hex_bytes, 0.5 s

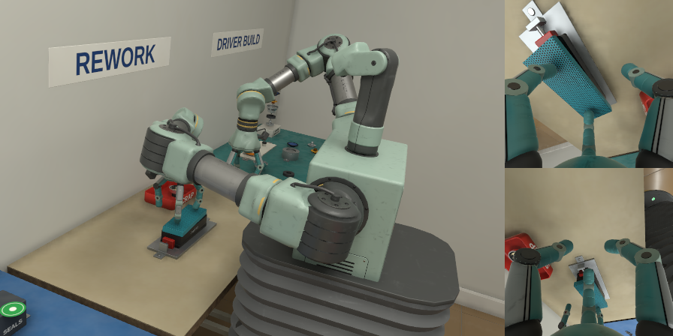R 41 556 1391, 0 100 0, 31 0 -95, 51, tips 0 -33 147, 29 16 147, -29 17 147. L -120 611 1230, 0 100 0, -92 0 38, 98, tips 0 58 146, 49 -29 146, -49 -28 146. Base. Camera 689, 5 35 93, 99 -14 0

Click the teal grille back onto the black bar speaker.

8058037FD800800800A438008008008008008008008008007FF7F38E78008008004F4800800800800800800800800800800800800
